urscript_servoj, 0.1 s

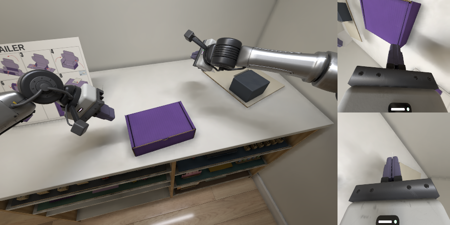R joints 111 57 -113 97 -129 45 10, 679 -368 194, 85 -3 -52, 39 -62 68, 0. L joints 97 27 -91 86 -58 64 -134, 564 7 164, -8 -61 -79, 11 78 -62, 0. Torso joints 361. Base. Head -25 51. Camera 229 -33 525, 57 -27 -78, -43 -90 0
servoj([1.9437, 1.0020, -1.9638, 1.6994, -2.2535, 0.7871, 0.1786]) # right
rq_move(254) # right
servoj([1.6937, 0.4692, -1.5874, 1.4993, -1.0177, 1.1099, -2.3427]) # left
rq_move(255) # left
set_torso([0.361])
set_base([0.000, 0.000, 0.0000])
set_head([-0.4428, 0.8912])

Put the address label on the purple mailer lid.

servoj([1.9712, 1.0148, -1.9979, 1.7582, -2.1669, 0.6756, 0.0570]) # right
rq_move(248) # right
servoj([1.6930, 0.4691, -1.5879, 1.4997, -1.0185, 1.1087, -2.3427]) # left
set_base([0.000, 0.000, 0.0003])
